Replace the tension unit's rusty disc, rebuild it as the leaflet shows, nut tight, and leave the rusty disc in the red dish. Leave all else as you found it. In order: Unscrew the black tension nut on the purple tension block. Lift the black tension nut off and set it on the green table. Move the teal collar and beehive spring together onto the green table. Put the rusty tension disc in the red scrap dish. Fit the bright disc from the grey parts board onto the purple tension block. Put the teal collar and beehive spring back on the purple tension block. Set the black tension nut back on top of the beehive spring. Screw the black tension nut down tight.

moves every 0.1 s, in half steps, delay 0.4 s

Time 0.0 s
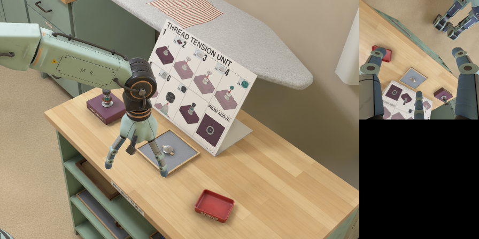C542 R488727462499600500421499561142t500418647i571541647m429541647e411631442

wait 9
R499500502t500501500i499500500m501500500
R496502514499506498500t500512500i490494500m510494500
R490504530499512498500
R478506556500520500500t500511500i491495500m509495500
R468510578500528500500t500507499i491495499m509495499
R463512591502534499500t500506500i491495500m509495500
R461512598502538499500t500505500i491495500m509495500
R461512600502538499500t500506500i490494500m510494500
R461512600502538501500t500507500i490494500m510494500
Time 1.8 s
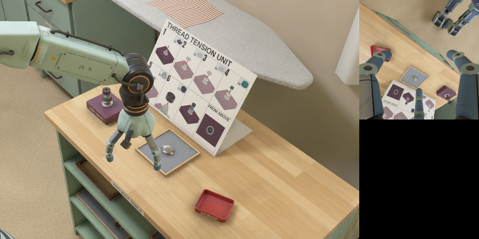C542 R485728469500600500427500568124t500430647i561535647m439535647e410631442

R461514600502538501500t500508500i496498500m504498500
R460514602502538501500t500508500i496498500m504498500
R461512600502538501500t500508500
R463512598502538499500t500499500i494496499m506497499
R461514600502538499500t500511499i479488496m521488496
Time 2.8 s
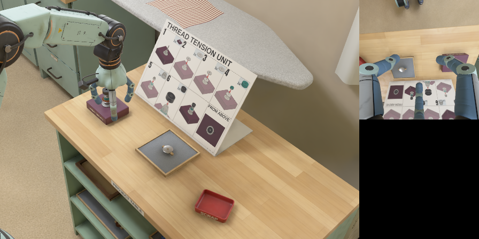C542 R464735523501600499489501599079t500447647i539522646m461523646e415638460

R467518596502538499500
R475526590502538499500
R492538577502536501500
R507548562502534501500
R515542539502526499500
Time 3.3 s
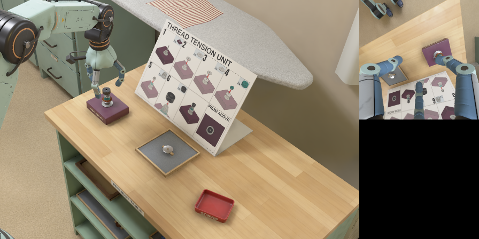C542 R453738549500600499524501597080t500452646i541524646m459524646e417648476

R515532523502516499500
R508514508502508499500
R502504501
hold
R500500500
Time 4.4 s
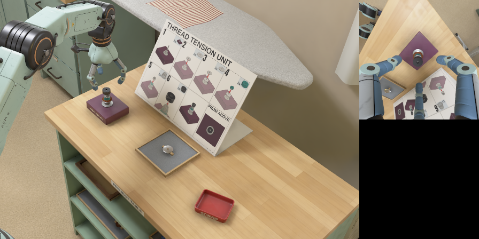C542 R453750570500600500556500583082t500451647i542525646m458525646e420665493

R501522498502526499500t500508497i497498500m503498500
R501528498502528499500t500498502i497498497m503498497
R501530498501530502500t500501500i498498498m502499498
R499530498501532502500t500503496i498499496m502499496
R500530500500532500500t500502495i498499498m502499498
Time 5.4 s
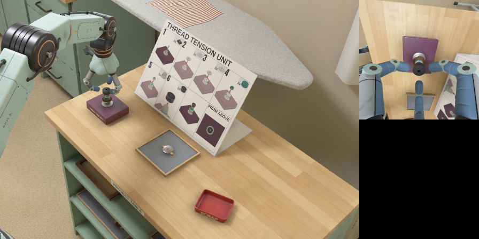C542 R453761569500600500596500528043t500470633i526515633m474515633e421667494

hold
Rt500506500i497498501m503498501
hold
Rm504497500
Rt500503500i496497500m504497500
Rt500503500i496498500m504498500
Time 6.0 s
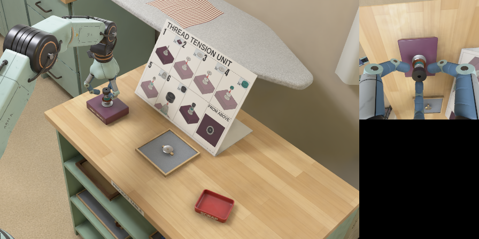C542 R453765569500600500599500515039t500471633i523514632m477514632e422669495

Rt500503500i496498500m504498500
Rt500503500i496498500m504498500
Rt500504500i499500500m500501500
Rt500499499i499499499m501500499
Rt500501498i496497497m505497497
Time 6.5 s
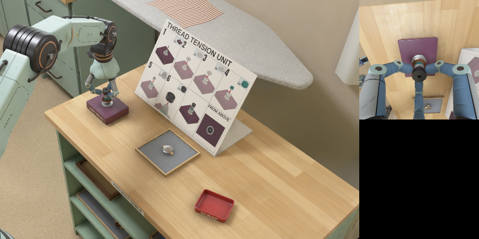C542 R453765569500600500599500515027t500478633i519511633m481510633e422669495

Rt500504497i492495495m509495495
Rt500504498i493496496m508496496
Rm507497496
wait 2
R498498501500456500500
R498498501500412500500
R498498501499396498500
R498498501499396498500t500504497i493496495m508496495
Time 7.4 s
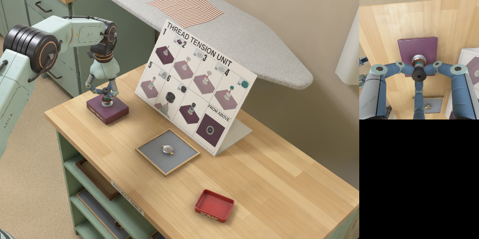C542 R453765569500600500599500515022t500480632i516509632m483509632e422669495

R498498501500396500500i492495495m509496495
R500498500500394500500t500505497m510495494
R500498500498396499500i492495495
R498498501498396499500
R498498499500394500500
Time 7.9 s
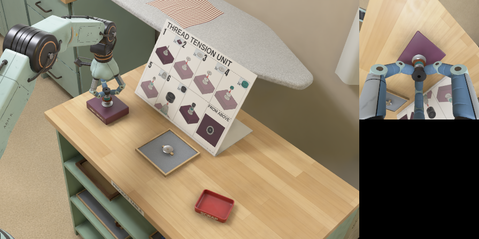C542 R453765569500600500556500583022t500481632i516509632m483509632e422669495

R499498498500396500500
R499498498498394499500
R499498498498396499500
R500498500500396500500
R500498500500396500500
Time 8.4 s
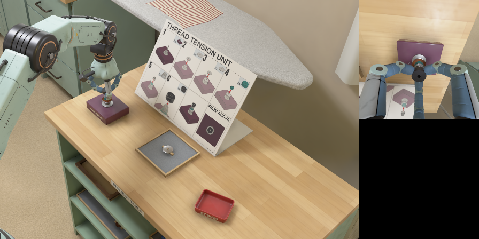C542 R453765569500600500461500592022t500481631i516509632m483509632e422669495

R499498498500396500500
R500498500500396500500
R500498500499394498500
R500498500499394498500
R500498500500396500500
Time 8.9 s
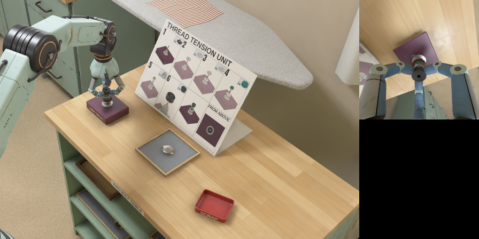C542 R453765569500600500402500518022t500481632i516509632m484509632e422669495

R502498499500404500500
R502498499499440498500
hold
R500498500500496500500
hold
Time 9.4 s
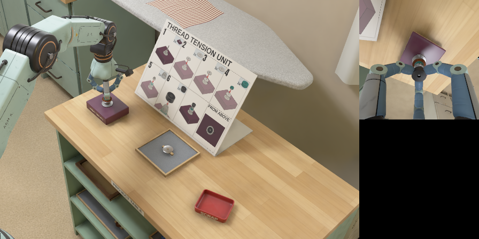C542 R453765569500600500430500428022t500481632i516509632m484509632e422669495

Rm509497495
Rt500504498i493496496m507498496
R502498499500502500500t500501500i498499499m503499499
R502498499500512500500t500499500i501500500m499500500
R500498500500550500500t500497500i503502500m497501500
R500498500500588500500t500495500i504502500m496502500
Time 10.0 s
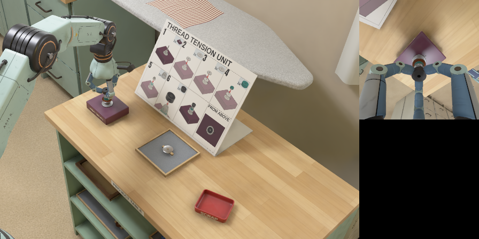C542 R453765569500600500445500417022t500481632i516509632m484509632e422669495

R500500500501606502500t500491500i508505499m492505499
R500502500502612501500t500493500i506504500m494504500
R500500500500610500500t500496500
R500500500500610500500
R500500500500610500500
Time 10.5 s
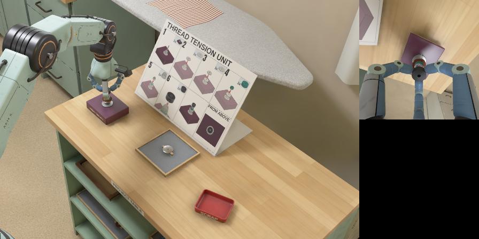C542 R453764569500600500413500450029t500477632i520511633m480511633e422669495

R500500500501610502500
R500500500502612501500
R500500500502608499500
R500500500500610500500
R500500500501608502500
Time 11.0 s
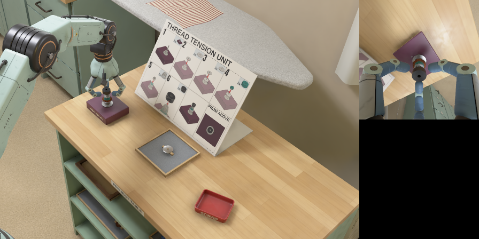C542 R453764569500600500414500550041t500471632i525514632m475514632e422669495

R500500500501610502500
R500500500500610500500
R500500500500610500500
R500500500502612499500
R500500500502610499500
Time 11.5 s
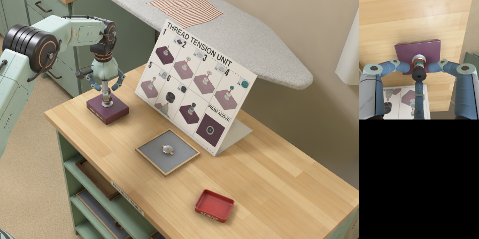C542 R453764569500600500499500600041t500471632i525514632m475514632e422669495

R500500500502612501500
R500500500501608502500
R500500500501610502500
R500500500500610500500
R500500500500612500500
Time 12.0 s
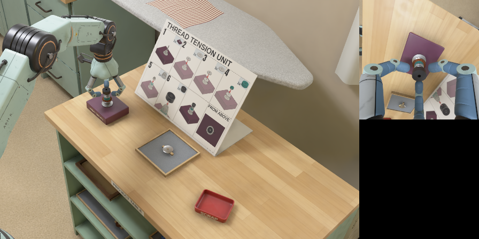C542 R453764569500600500586500550041t500471632i525514632m475514632e421669495

R500500500502610499500
R500500500502610499500
R500500500500610500500
R500500500500608500500t500506500i496498500m504498500
R500500500502612499500
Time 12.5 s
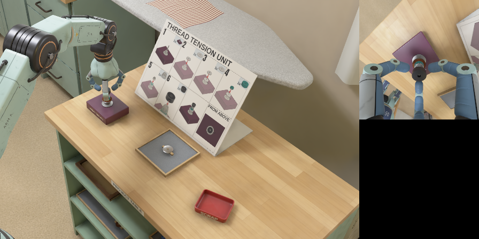C542 R453764569500600500587500451041t500471632i525514632m475514632e422669495

R498500501502600499500i496498500m504498500
R498500501501562502500t500503500i496498500m504498500
R500500500i496498500m504498500
R502500499500498500500t500502500i496498500m504497500
R500500500499486498500t500503500i496497500m504497500
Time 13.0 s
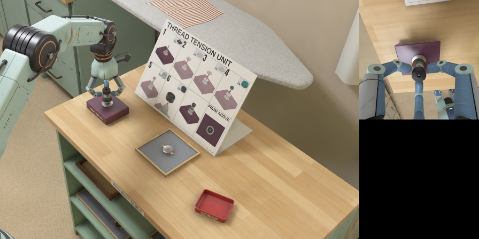C542 R453764569500600500502500400033t500476632i522513632m478513633e422669495

R500500500499450498500t500503500i496497500m504497500
R500500500500412500500t500499500i500499500m501500500
R500500500500392500500t500501498i496498497m504498497
R500500500498392501500t500504497i493496495m507497495
R501500502498390499500t500506497i491495494m509495494
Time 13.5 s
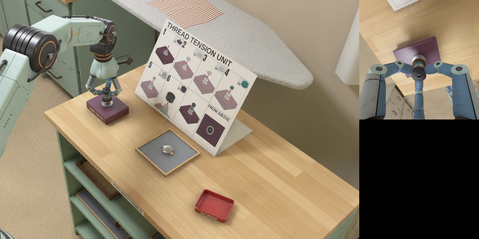C542 R453764569500600500493500400024t500479633i517510633m483509633e422669495

R501500502500390500500
R500498500500390500500m509496495
R500498500500392500500
R498498501500390500500i493494495m509497495
R498498501499390498500
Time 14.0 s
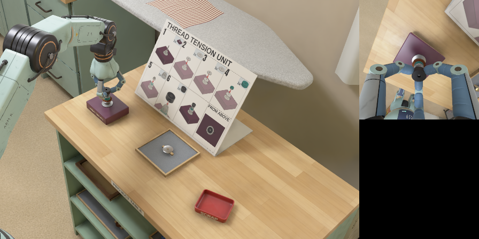C542 R453764569500600500581500441022t500480631i516510632m483509632e422669495

R500498500498390499500
R498498501498390501500
R498498501500390500500
R500498500500392500500
R498498501499390498500
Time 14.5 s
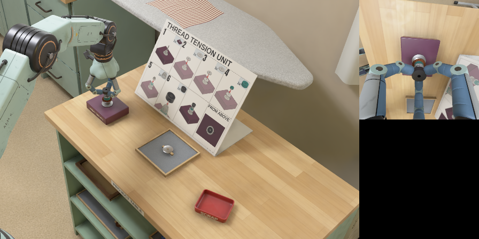C542 R453764569500600500595500530022t500480632i516510632m484509632e422668495

R498498501499390498500
R500498500499388498500
R500498500498390499500
R498498499498392501500
R499498498500392500500
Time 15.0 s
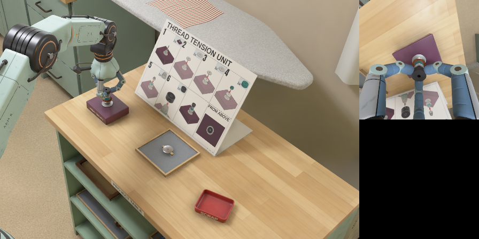C542 R453764569500600500513500599022t500480632i516509632m484509632e422669495

R500498500500392500500
R500498500499388498500
R500498500499388498500
R499498498499392498500
R500498500500390500500
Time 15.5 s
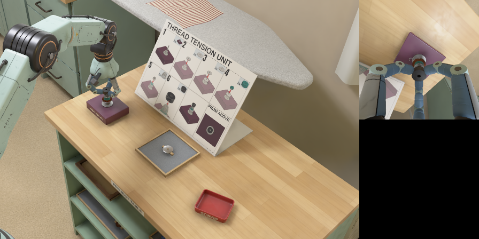C542 R453764569500600500421500561022t500480632i516509632m484509632e422669495

R500498500498392501500
R502498499499390498500
R500498500500398500500
R500498500500436500500
hold
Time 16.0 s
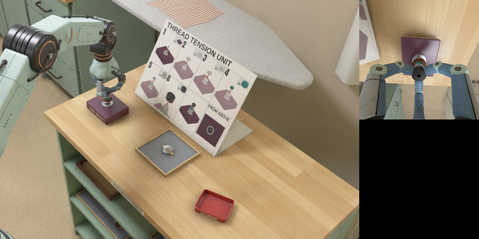C542 R453764569500600500408500462022t500480632i516509632m484509632e422669495

hold
R502498499500500500500
hold
Rt500503498i494497496m506497496
R500498500500502500500t500501500i498499499m502499499
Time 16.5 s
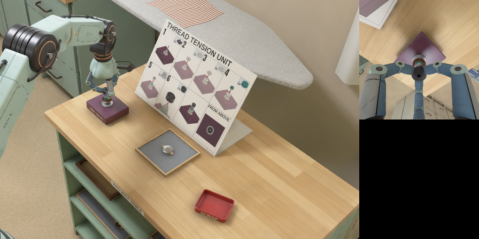C542 R453764569500600500445500417022t500480632i516509632m484509632e422668495

R500500500500512500500t500499500i501500500m499500500
R500500500500550500500t500497500i503501500m497502500
R500500500501588502500t500495500i504502500m496502500
R500500500501606502500t500491501i508505500m492505500
R500500500500610500500t500494500
R500500500500610500500t500497500i504503500m495503500
R500500500500612500500
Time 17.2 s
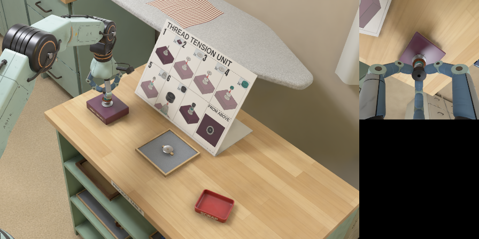C542 R453764569500600500425500434026t500478632i519510632m482510632e421668495

R500500500500612500500
R500500500502608501500
R500500500502610501500
R500500500500610500500
R500500500500610500500
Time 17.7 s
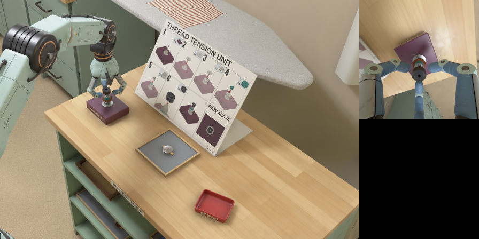C542 R453764569500600500405500531041t500471632i525514633m475514633e422669495

R500500500501610502500
R500500500502610501500
R500502500502612499500
R500500500500610500500
R500500500501610502500
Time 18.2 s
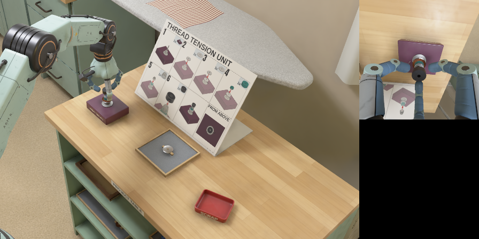C542 R453764569500600500479500598041t500471632i525514633m475514633e421669495

R500500500501610502500
R500500500500610500500
R500500500502610499500
R500500500502610499500
R500500500501610502500
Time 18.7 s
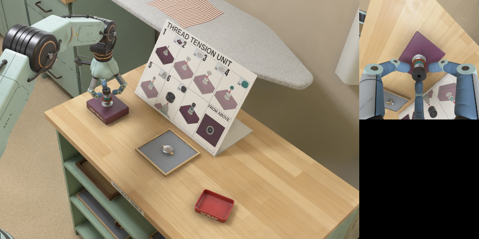C542 R453764569500600500574500567041t500471632i525514633m475514633e422669495

R500500500501610502500
R500500500500610500500
R500500500500610500500
R500500500502610499500
R500500500502610499500t500506500i496498500m504498500
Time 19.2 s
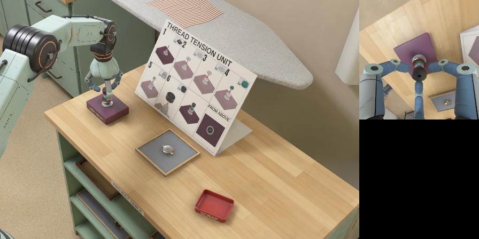C542 R453764569500600500598500480041t500471632i525514633m475514633e422669495

R500500500500612500500
R500500500500602500500i496497500m504498500
R500500500500562500500t500503500i496497500m504498500
Ri496497500m504498500
R500500500500498500500t500502500i496498500m504498500
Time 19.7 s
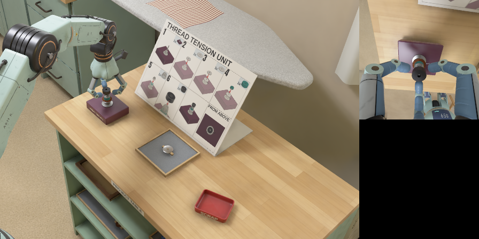C542 R453764569500600500522500402038t500474632i524514633m476513633e422668495

R500500500500488500500t500503500i496498500m504498500
R500500500500450500500t500503500i499500500m504498500
R500500500500412500500t500499500m504497500
R500500500500394500500t500500499i497498498m502499498
R500500500500388500500t500503498i493496496m505497496
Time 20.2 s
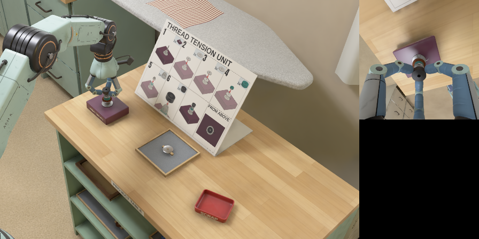C542 R453764569500600500486500401026t500479632i518510633m482511633e422669495

R501500502499388498500t500507496i490494494m508496494
R501500502499390498500
R498498501498390501500
R498498501498390501500m509496495
R500498500500390500500
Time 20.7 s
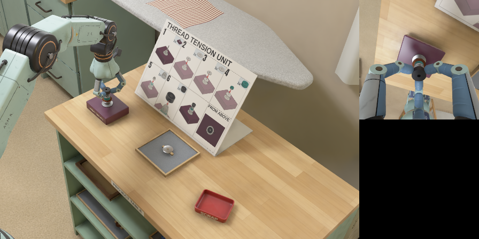C542 R453764569500600500566500425023t500479632i517510632m484509632e422668495

R500498500500390500500i492494495
R500498500499390498500
R500498500499392498500
R500498500498392501500
R500498500498390501500
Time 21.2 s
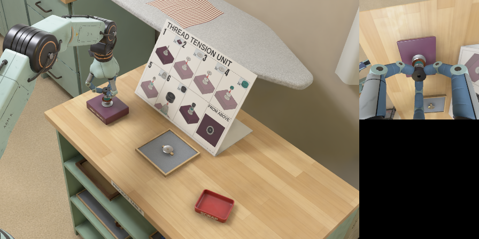C542 R453764569500600500598500520022t500481632i516510632m484509632e422669495

R500498500500390500500
R499498498499388498500
R500498500499392498500
R500498500498390501500
R500498500498392501500
